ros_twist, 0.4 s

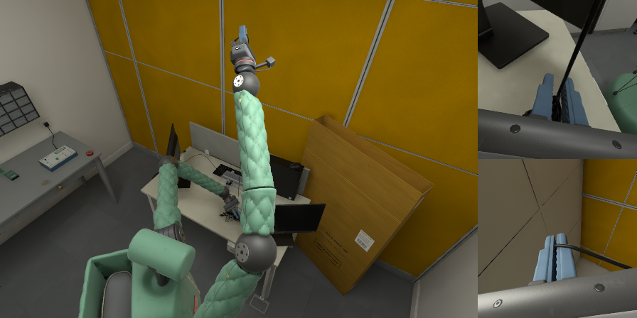R 461 478 1466, 16 84 53, 49 40 -78, 2. L 522 640 123, 36 -79 -49, -92 -37 -8, 12. Camera 199 -455 1793, 20 69 -69, 97 -25 3

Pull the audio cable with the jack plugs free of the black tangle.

right_twist: {linear: {x: 0.004, y: 0.010, z: -0.060}, angular: {x: 0.00, y: 0.00, z: 0.00}}
right_gripper: {position: 0.000}
left_twist: {linear: {x: 0.001, y: 0.001, z: 0.000}, angular: {x: 0.00, y: 0.00, z: 0.00}}
left_gripper: {position: 0.006}
